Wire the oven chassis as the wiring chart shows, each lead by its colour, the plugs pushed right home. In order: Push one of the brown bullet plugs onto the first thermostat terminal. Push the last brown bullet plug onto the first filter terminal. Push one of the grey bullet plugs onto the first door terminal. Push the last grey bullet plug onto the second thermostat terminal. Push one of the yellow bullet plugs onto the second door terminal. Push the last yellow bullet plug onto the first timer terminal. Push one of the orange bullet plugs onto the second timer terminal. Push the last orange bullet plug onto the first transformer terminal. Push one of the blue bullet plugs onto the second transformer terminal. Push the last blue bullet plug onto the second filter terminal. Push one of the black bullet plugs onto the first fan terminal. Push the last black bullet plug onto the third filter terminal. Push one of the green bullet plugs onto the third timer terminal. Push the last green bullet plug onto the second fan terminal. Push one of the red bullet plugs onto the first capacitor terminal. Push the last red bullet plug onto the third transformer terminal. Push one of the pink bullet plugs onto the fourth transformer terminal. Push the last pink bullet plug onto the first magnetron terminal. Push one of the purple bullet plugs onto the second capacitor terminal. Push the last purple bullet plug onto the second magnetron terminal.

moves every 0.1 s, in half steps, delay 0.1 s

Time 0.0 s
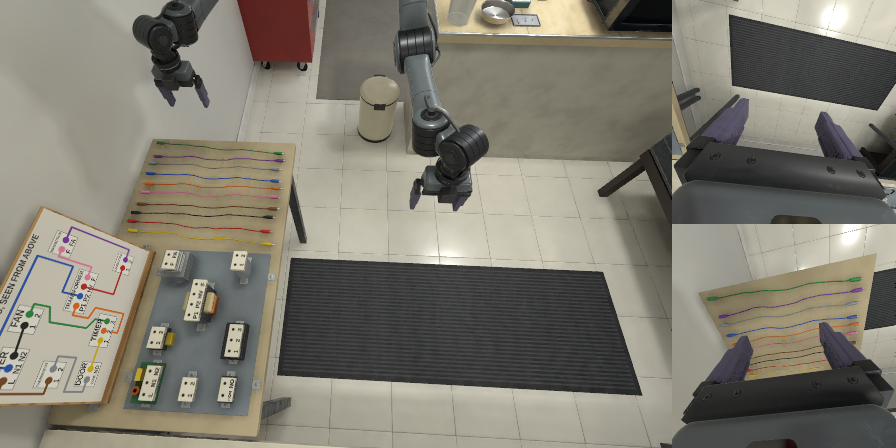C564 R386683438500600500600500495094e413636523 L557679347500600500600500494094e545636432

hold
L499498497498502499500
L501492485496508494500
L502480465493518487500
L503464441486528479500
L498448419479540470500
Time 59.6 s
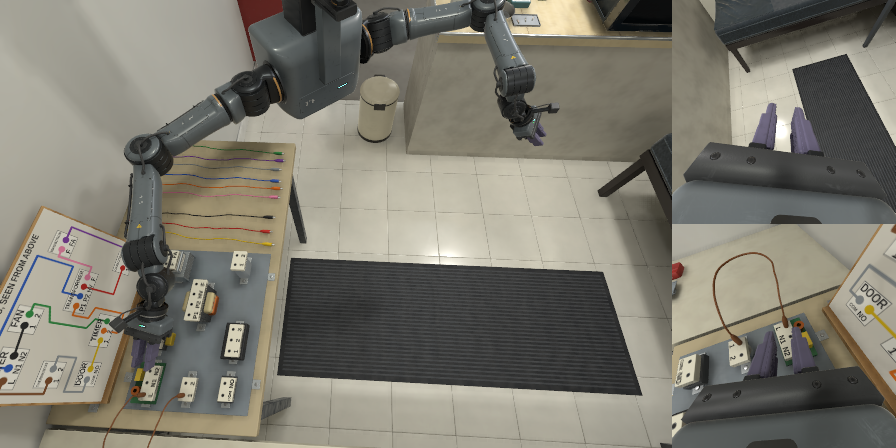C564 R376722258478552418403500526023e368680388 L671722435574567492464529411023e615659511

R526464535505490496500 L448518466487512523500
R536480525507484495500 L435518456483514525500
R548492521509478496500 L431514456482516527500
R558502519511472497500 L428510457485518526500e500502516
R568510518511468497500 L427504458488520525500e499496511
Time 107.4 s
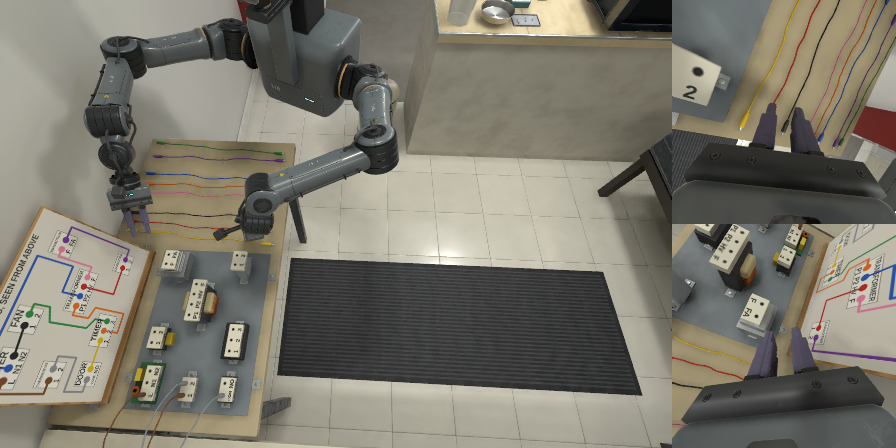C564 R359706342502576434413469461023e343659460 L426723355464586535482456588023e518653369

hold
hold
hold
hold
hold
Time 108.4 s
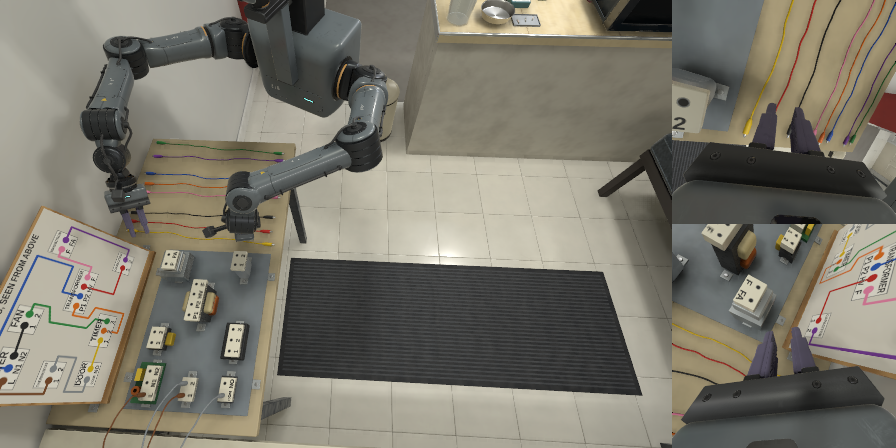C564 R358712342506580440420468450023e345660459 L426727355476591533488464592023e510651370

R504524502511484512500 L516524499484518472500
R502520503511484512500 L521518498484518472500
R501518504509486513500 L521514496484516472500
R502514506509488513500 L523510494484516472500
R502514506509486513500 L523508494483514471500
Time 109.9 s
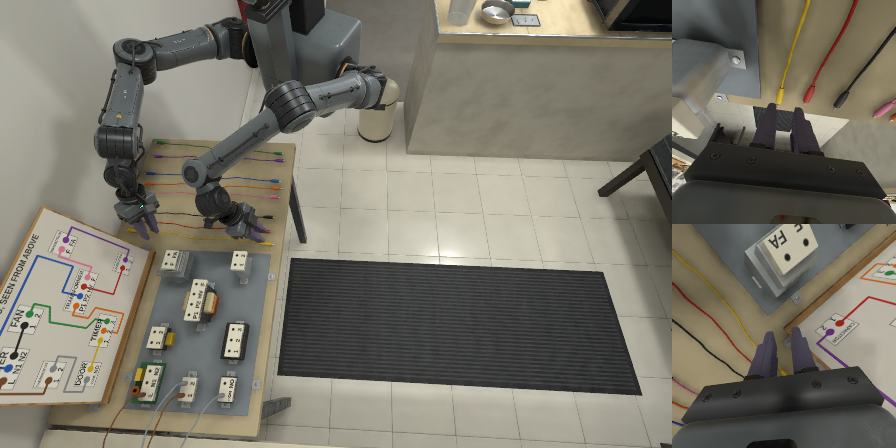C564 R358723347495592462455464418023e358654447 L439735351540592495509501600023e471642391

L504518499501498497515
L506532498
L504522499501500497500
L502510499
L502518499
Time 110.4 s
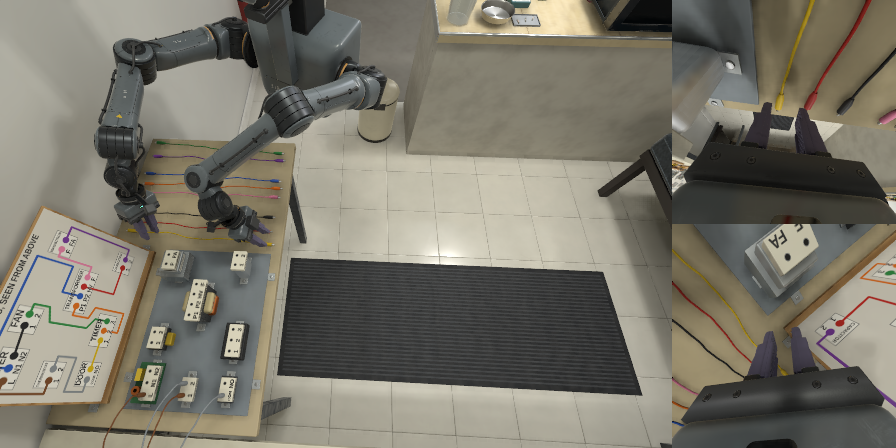C564 R358723347495592462455464418023e358654447 L440740351542591496509500600038e469645390

L504530499
L504528499
L501522502
L498512501
hold
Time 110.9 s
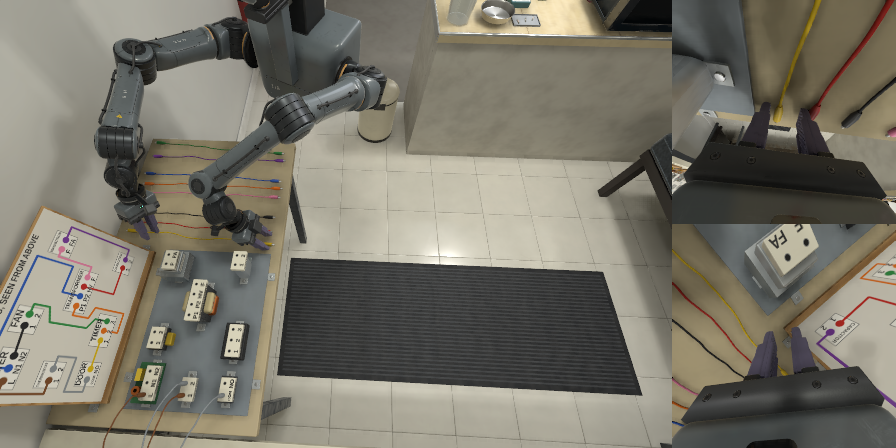C564 R358723347495592462455464418023e358654447 L440746350542591496509500600038e469648389

L500504500500500500461
hold
hold
hold
hold
L500504500
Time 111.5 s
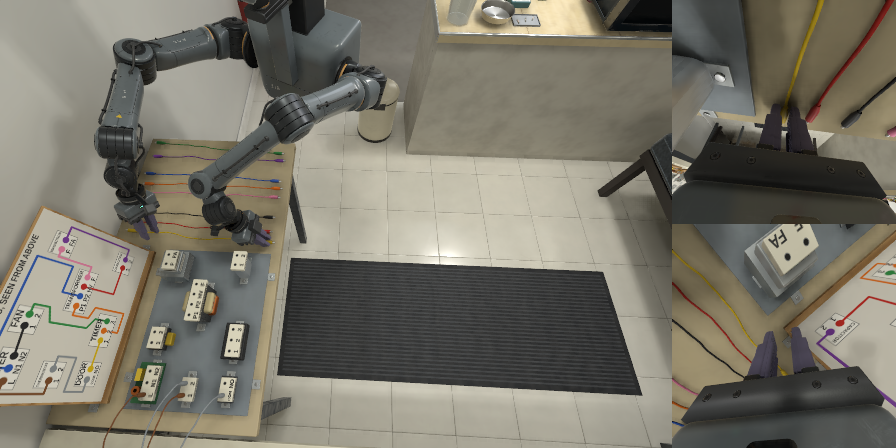C564 R358723347495592462455464418023e358654447 L440746350542591496509500600011e469648389

hold
hold
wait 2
L500492500
L498478501
L491458501
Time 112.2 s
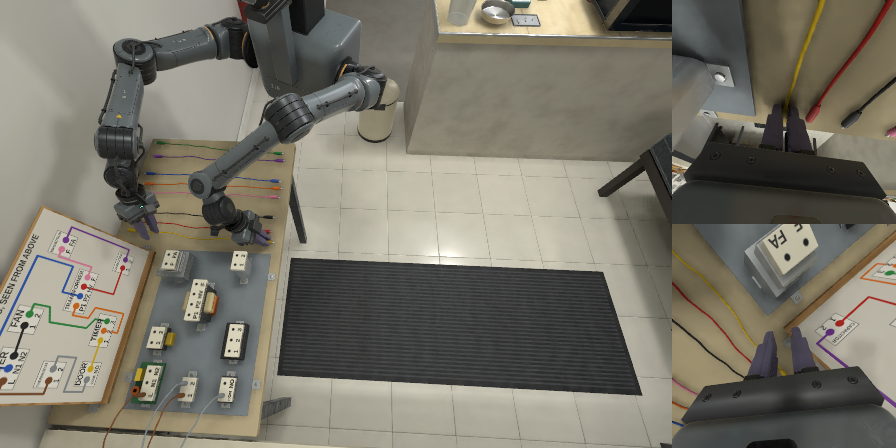C564 R358723347495592462455464418023e358654447 L440744350542591496509500600010e469647389

R500502500501500502500 L488448501501500502500
R497514502506494508500 L495456503505502511500
R494528506512490514500 L503468508510504522500
R494530506514488517500 L505476511512502528500
R491526508514490517500 L495480518513500530500
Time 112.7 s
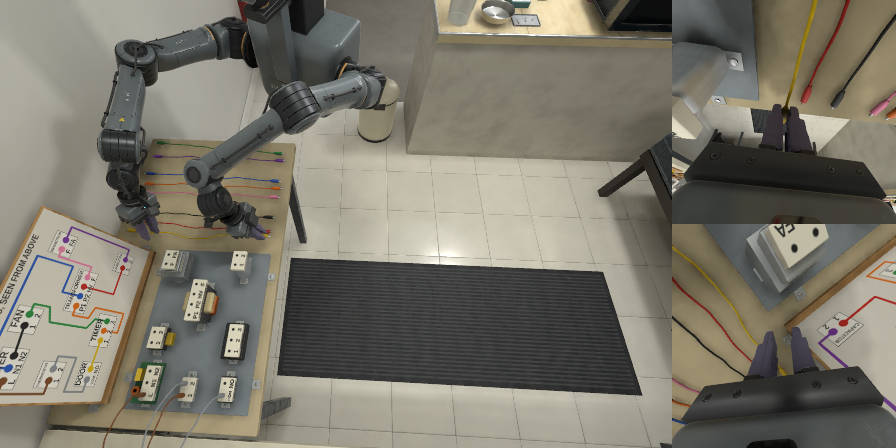C564 R357726348491594466460465415023e360654445 L439734352534594499511497599010e476640388

R482520512515490519500 L484478523511500531500
R477518516516488521500 L481470525509498532500
R475516517517488522500 L482460527508496531500
R473514518519488521500 L483454526507494529500
R468508521520488523500 L482450524508494526500
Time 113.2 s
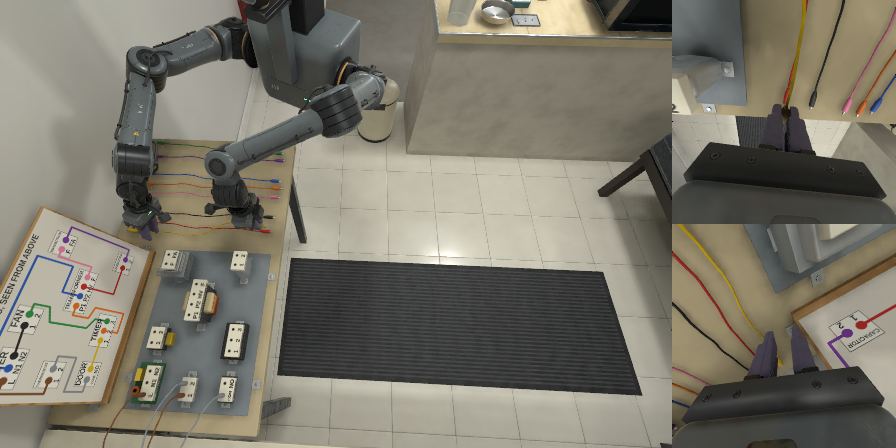C564 R352732351477595478476473407023e368655439 L435726358505600508511491599010e499634380

R467504522519488526500 L486450522507494524500
R466500521519490526500 L490448521507494522500
R464498522521490524500 L494448521508494519500
R467498522520490523500 L497446521508492516500
R467500522518490524500 L499446520509492513500
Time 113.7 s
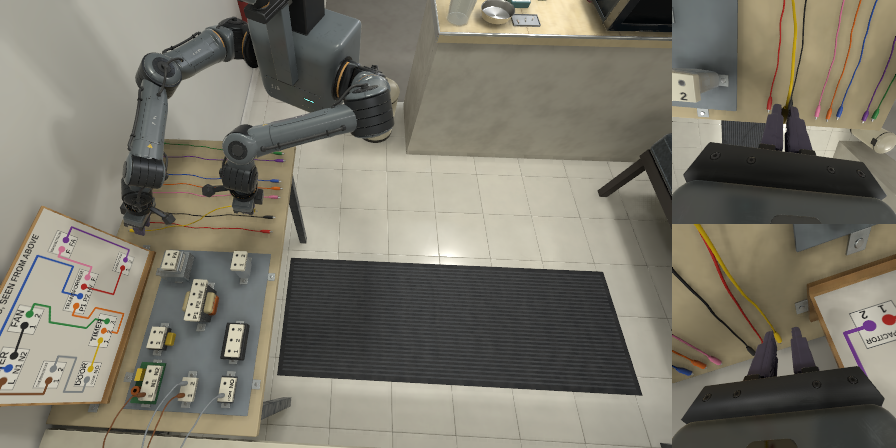C564 R343733357457590493491488401023e377656434 L432712364482597514508487599010e516633378

R473508518515494519500 L501450519508492512500
R485516510509496511500 L504458517508494509500
R495512503505498504500 L504476509
L501492502501500502500
hold
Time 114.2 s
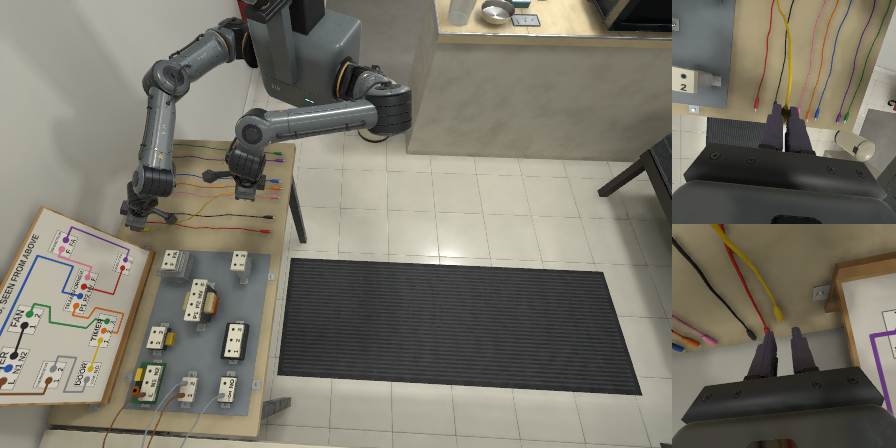C564 R337735361446584500498499400023e381659431 L433700368472594519503481598010e525632379

R498500501
hold
R502504499
R511518502501498490500
R520534508502494482500
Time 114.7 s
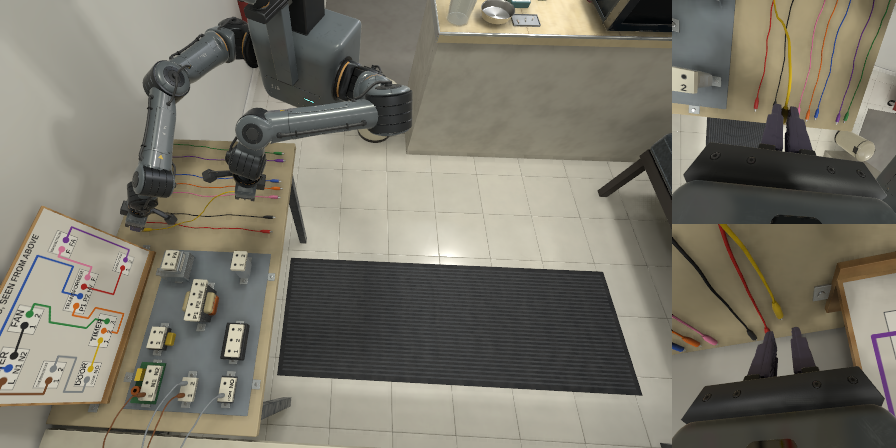C564 R337735361446584500498499400023e381659431 L433700368472594519503481598010e526632379

R512540507501496487500
R499540503
R497532499501500497500
R499522498
R499510498
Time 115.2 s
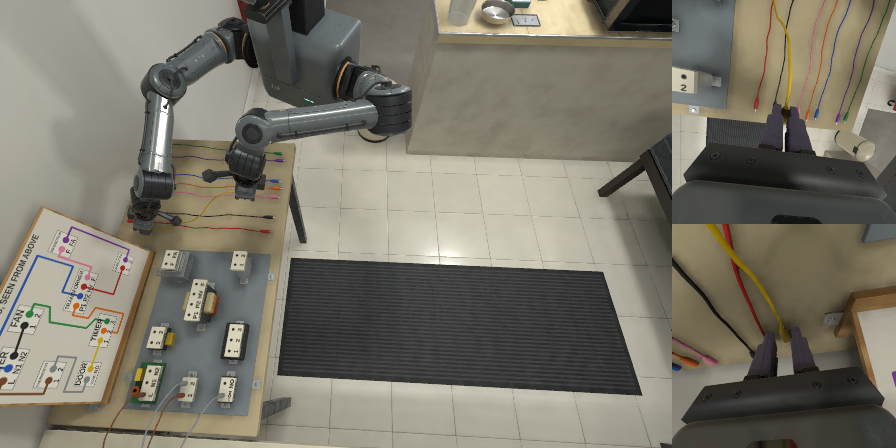C564 R339745362454589500500500400023e377663432 L433700368472594519503481598010e525632379

R500504500
hold
R500504500500500500477
hold
hold
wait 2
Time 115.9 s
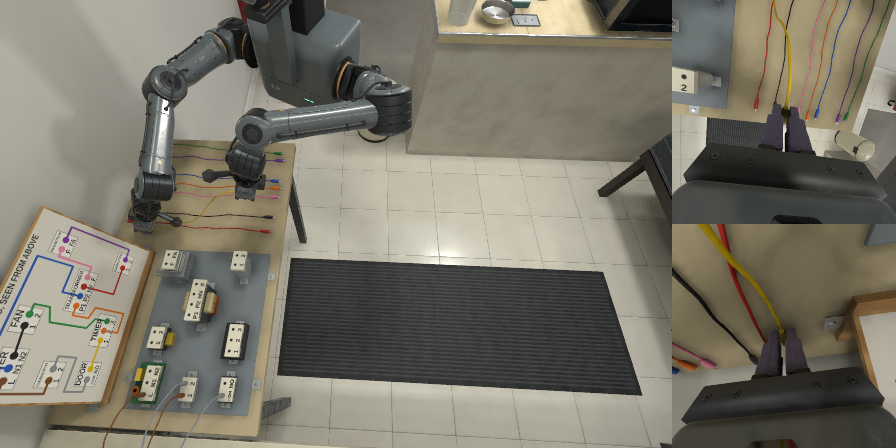C564 R339746362454589500500500400011e377663432 L433700368472594519503481598010e525632379

hold
hold
hold
R501492502
R503478501
R507458500
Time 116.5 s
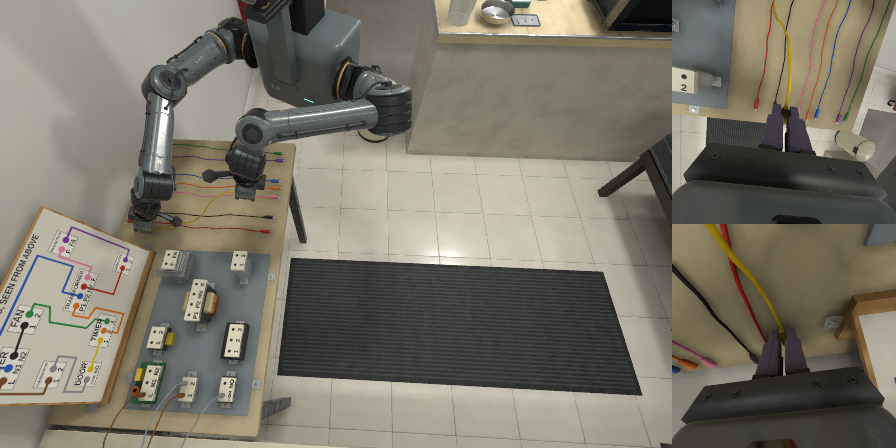C564 R339744362454589500500500400010e377663432 L433700368472594519503481598010e525632379

R513448498 L503498493500496500500
R515454497494504494500 L517496467496486501500
R516466494489510488500 L532492440490474499500e529494507
R516474492485516481500 L533492435488472501500e526492507
R520478487483520478500 L528496441490476499500
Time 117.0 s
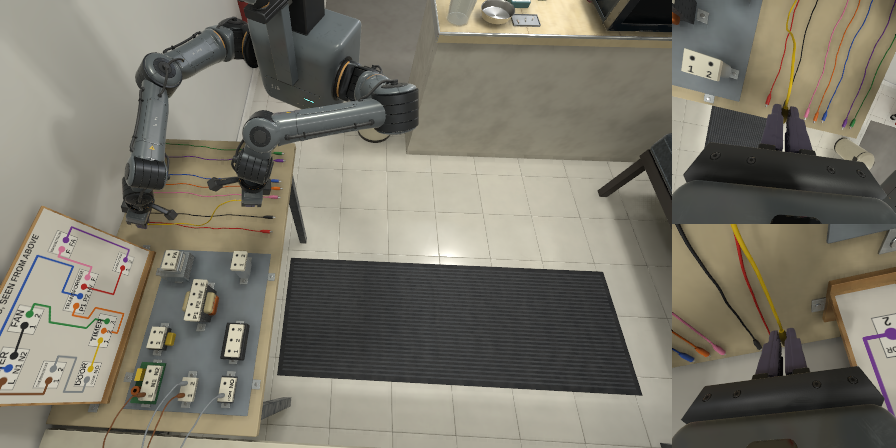C564 R343733361459591497495494400010e376656434 L437699359470595511490486598010e529632379

R523480484482520476500e484480516 L522498450491478501500
R525480483482520476500 L519500453493480500500
R528476484483520475500 L519500456493480500500
R527476482483520475500 L516500458494482502500
R530474480483520475500 L516502458494482502500
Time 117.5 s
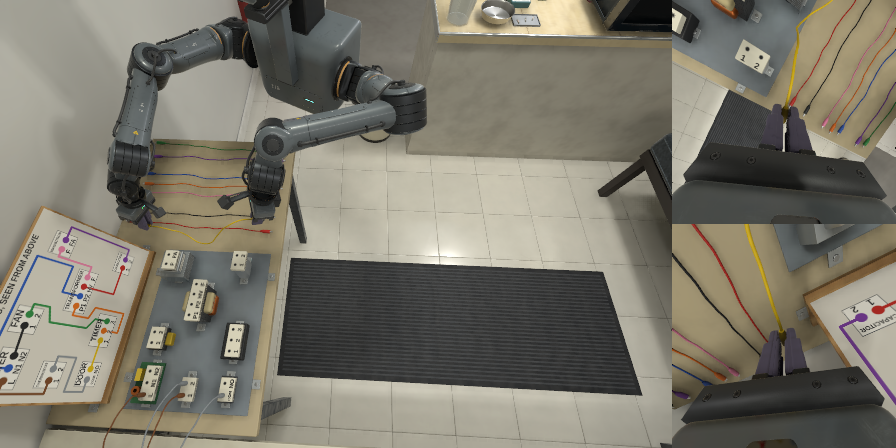C564 R351726356481597486470481406010e370651439 L443698345468595497469493595010e534632380

R530474480484520477500 L516502458494482502500
R532472479486520476500 L517502460494482502500
R533472478487520473500 L517502460494482502500
R535470477488522474500 L516504458494484502500
R535470477488522474500 L516504458496484501500
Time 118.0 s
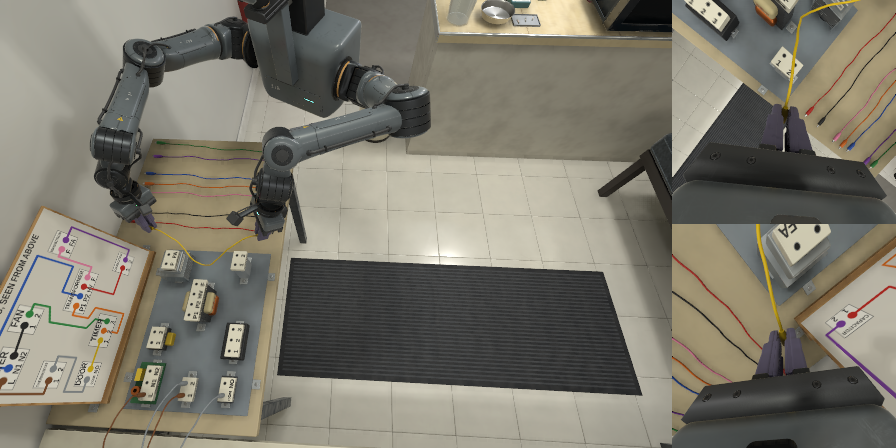C564 R360718350500597474447478418010e366651442 L448699333468594486454497589010e536634379

R537470476489520473500 L517504457494482502500
R539470476491520472500 L516504456494480502500
R544470476494522473500 L518506455494480502500
R545472474496522472500 L518506455494482502500e502502499
R551476476496520472500 L519506453492480503500e503502498
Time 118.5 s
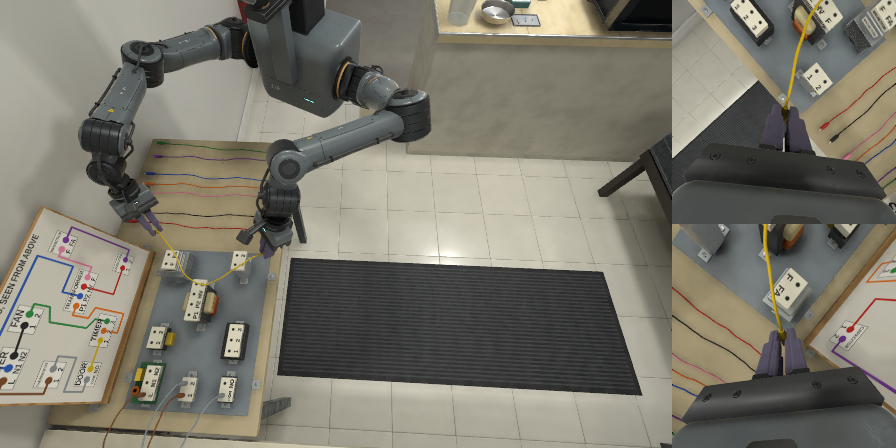C564 R371710343519592465427489432010e366652441 L452701321470592476439501579010e536636378

R554480476497520471500 L520508451492478503500e502506496
R558484476502520470500 L522510450492478503500
R566490473504520471500 L523508448492478503500
R574500474507518471500 L525508445492478503500
R578506479511516473500 L527510446492478503500
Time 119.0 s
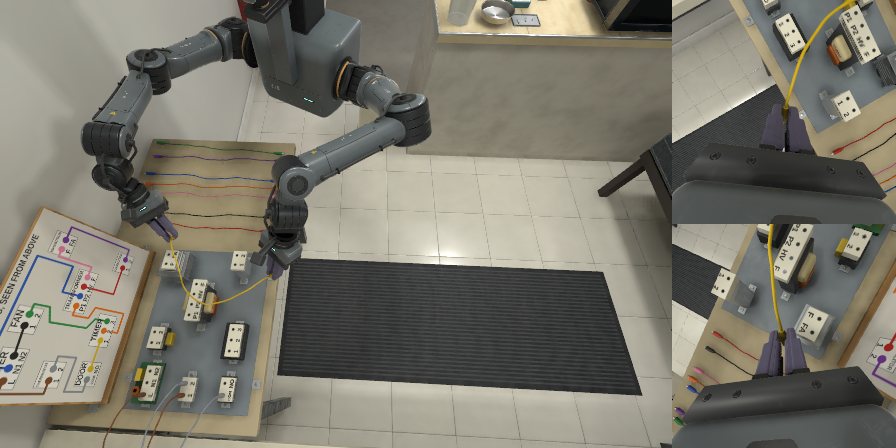C564 R386707337535586462416510446010e369655438 L458703308474590465425503566010e536637377

R567510484510514479500 L522508457492482503500
R553510489507510486500 L516506470494486502500
R528508496504504492500 L507504486
hold
L499500498
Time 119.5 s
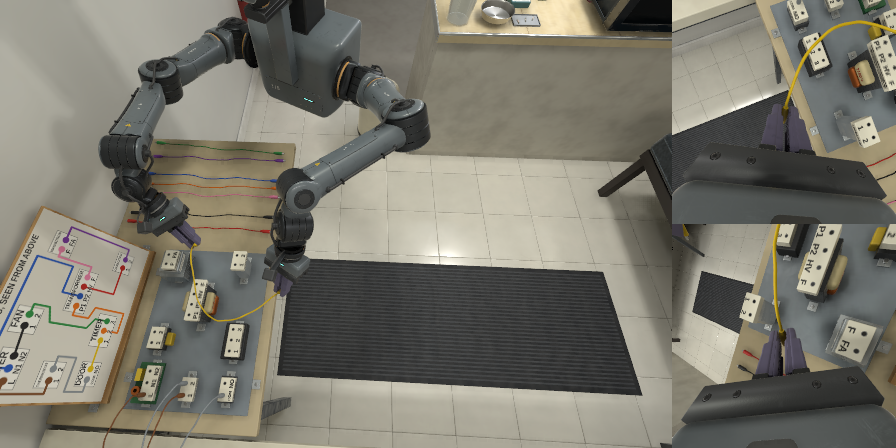C564 R400709334544583464414526456010e377659433 L462704299477588458417505555010e536640375

hold
hold
hold
B500500499
B500500489
B500500472
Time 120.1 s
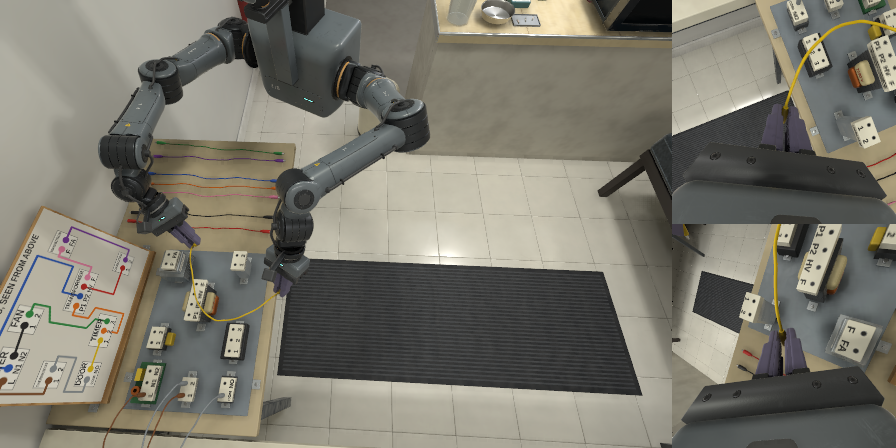C564 R400709334544583464414526456010e377659433 L462705299477588458417505556010e535640375

B500500459
B500500456
B500500465
B500500483
hold
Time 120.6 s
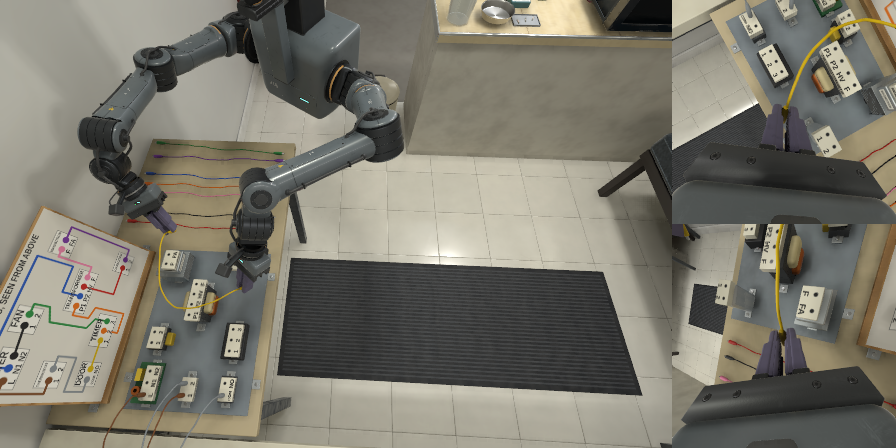C564 R379709345538582458409526467010e370659446 L437705302472588461425505566010e520640368

hold
hold
hold
hold
hold
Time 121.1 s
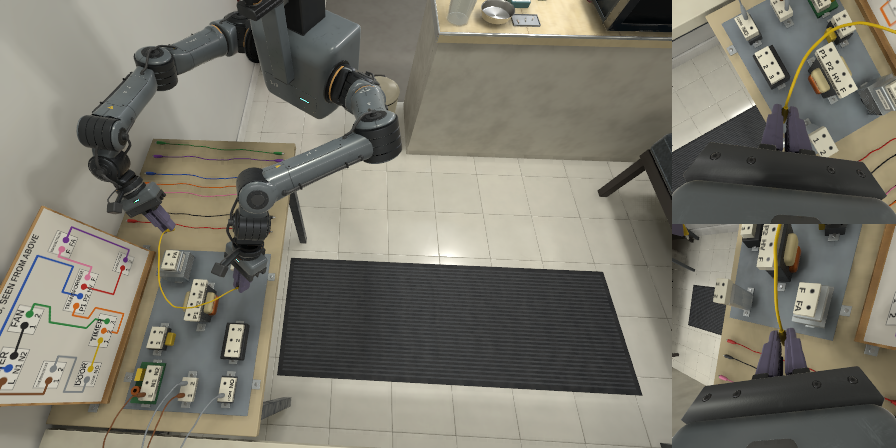C564 R379709345538583458409526468010e370659447 L436704302471588461425505566010e520640368

hold
R503500500 L500502494499500501500
R511498501503504492500 L499512474494498505500
R523496499508508485500 L497524452488496511500
R534494496511510479500e519498488 L497532433479494516500
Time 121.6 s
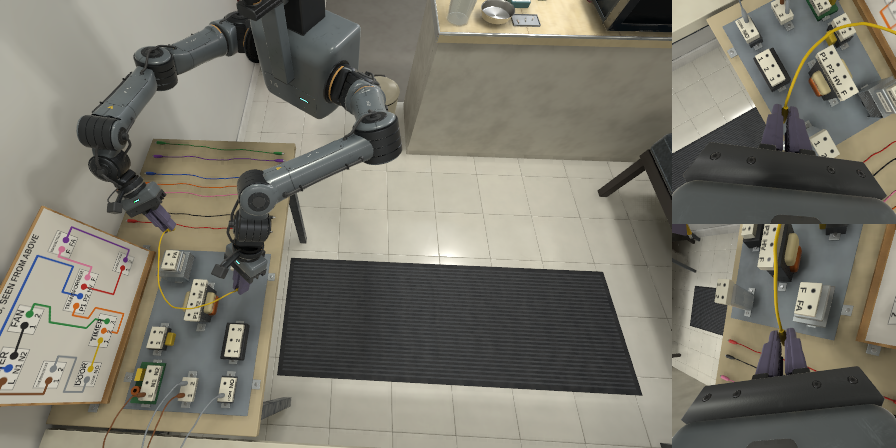C564 R380709345540582459409529469010e370659446 L436706300470586459425505566010e520641367

R543492497513512475500e517496493 L499536423473492521500
R544490496514512474500e520498490 L500532428472492522500e534560481
R544490496514510477500e529502482 L501526435472492522500
R544490493514510480500e538502480 L502520439473492524500
R549492489514508482500e545502479 L503518446472492525500
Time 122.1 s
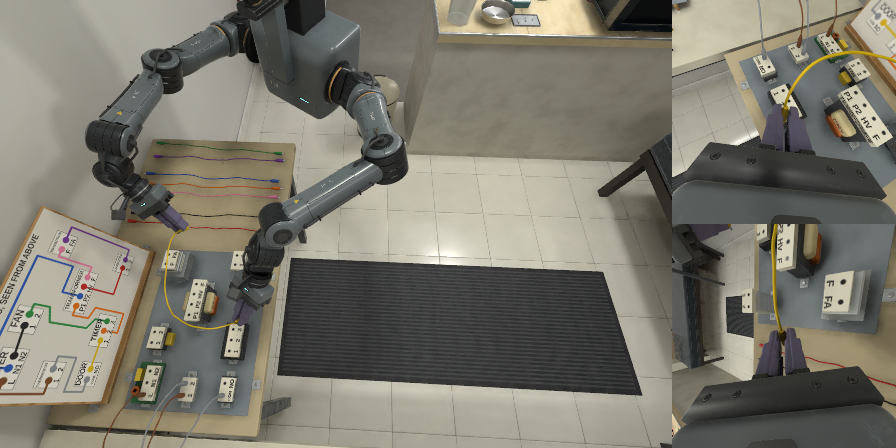C564 R391706344553577464415551483010e377659443 L435714281460569439420505559010e526654362

R556492488515506487500e554502476 L503520449473490524500
R560494487515502492500 L500526452476490524500
R552498489511498498500 L494530460483494517500
R537500491507498502500e523494496 L490532471490498509500
R520502496503498503500 L491520484e489524494
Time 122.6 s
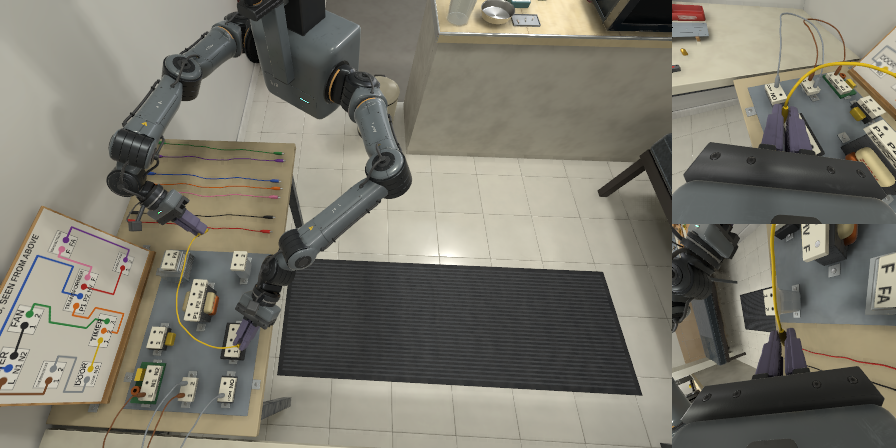C564 R407705340559576472420560494010e391659437 L435722266453544423415500552010e527667360

L496508496
R500500500500500500500
hold
hold
hold
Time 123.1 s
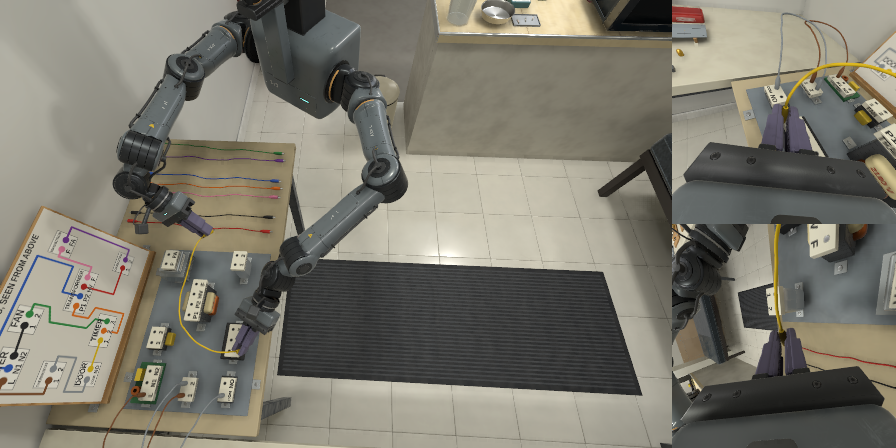C564 R409705340559576473420560495010e391658437 L434724265453543423415500552010e527668359

L483506472
L468512443499500501500
L461514433
L463514437
L472518453
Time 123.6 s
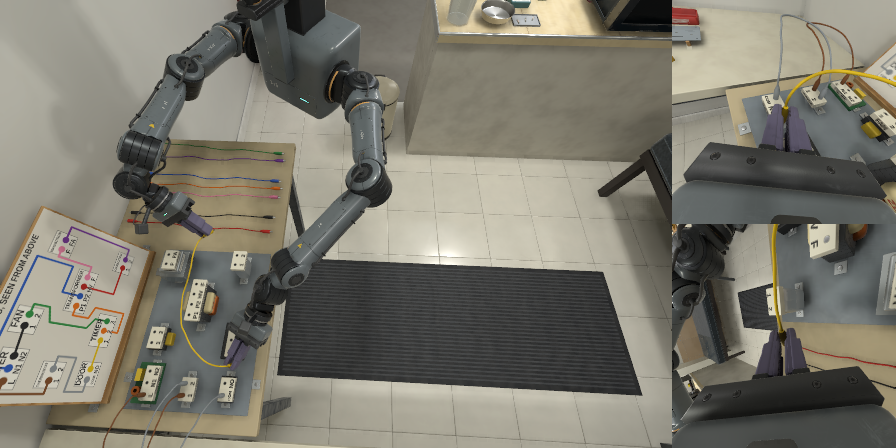C564 R408705340559576473420560495010e392658437 L429726255453542423415500552010e515673358

L482520468
L491516481
L495514491
L497512497
L500512500
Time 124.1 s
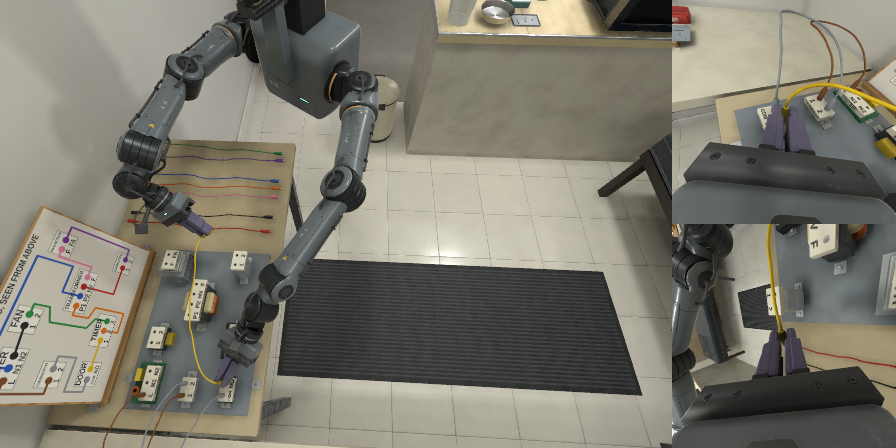C564 R409705340559576473420560494010e391658437 L424730247453542423415500552010e501680359

L503518503
L501528504
L502526506
L502522506501500499500
hold
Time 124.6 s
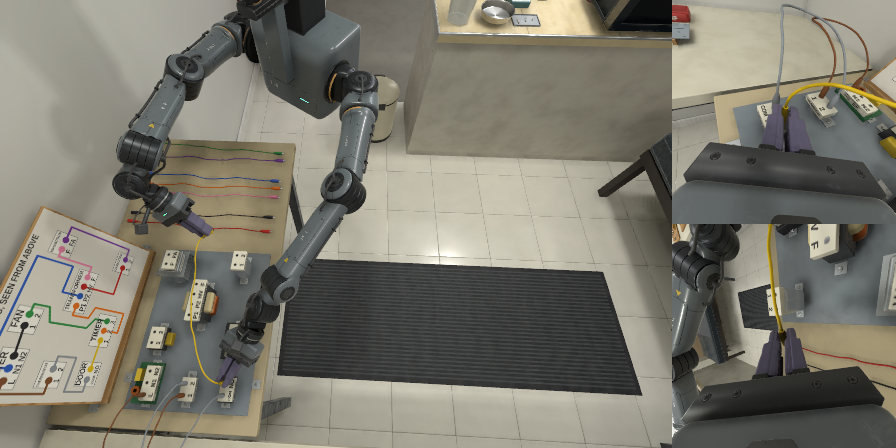C564 R408705340559576473420560494010e391658437 L424732247452540422415500552010e502682359

hold
L502530506
L504540510
L504538510
L505538512
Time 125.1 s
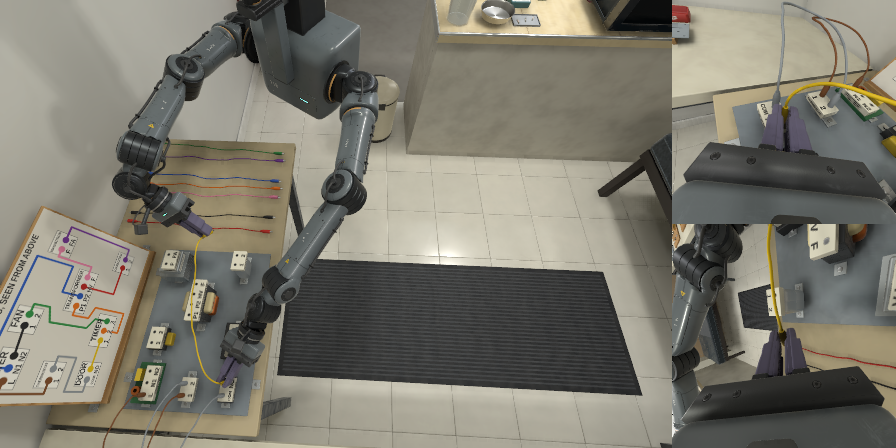C564 R408705340559576473420560494010e391658437 L424733247452538421414499552010e502683359

L505540512
L504538510
L502524506
L500510503
L499504501
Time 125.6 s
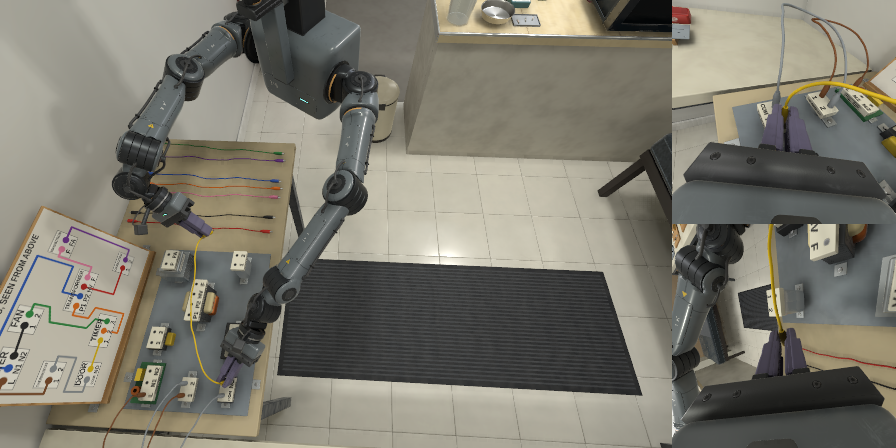C564 R408705340559576473420560494010e391658437 L424733247452539421415499552010e502683359

R501500501 L499498499
hold
hold
hold
L500500500
L500502500500500500514
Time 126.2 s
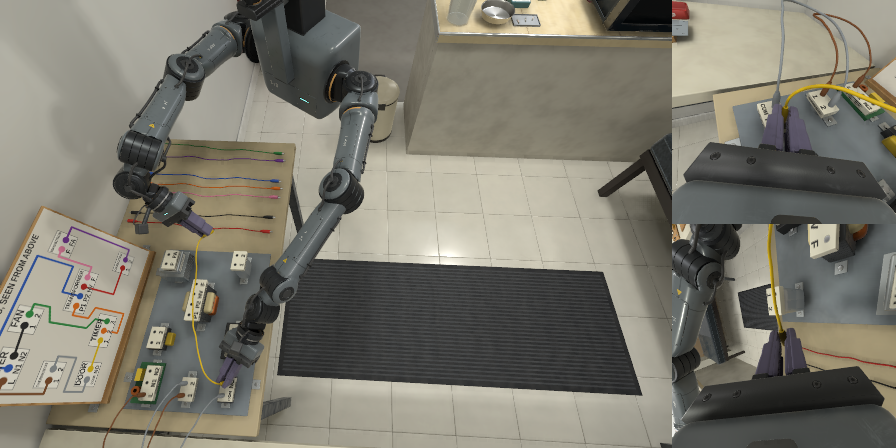C564 R409705340559576473420560494010e392658437 L424733247453542422415500552010e500682359

hold
hold
hold
hold
L504494507
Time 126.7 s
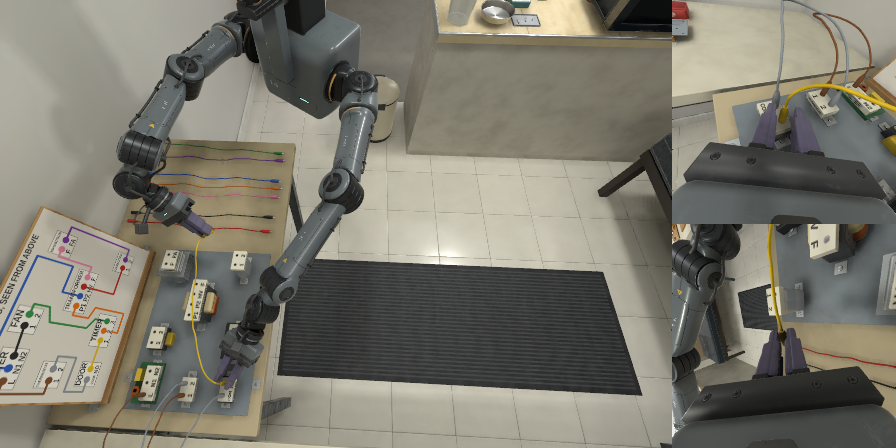C564 R409705340559576473420560494010e392658437 L424734247453542422415500552024e500682359

L509484516
L520470528
L525460540e570452497
L532458551e579448502
L537458563e587452508
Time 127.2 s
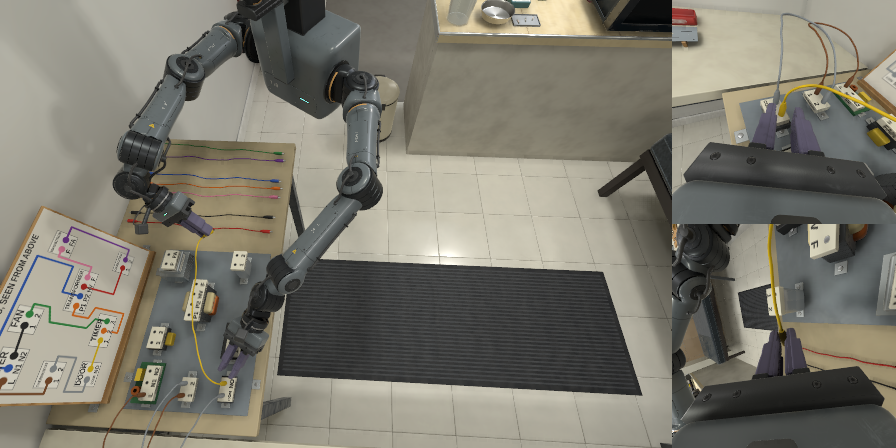C564 R409705340559576473420560494010e392659437 L428726254453541422414500552024e512675358

L540456566
R504504502501498501500 L540456566
R519514507500488508500e496490504 L535450563506504498500
R536526513498476515500e493482507 L526450560512506495500
R533528513496474517500e500482506 L518466559519508491500
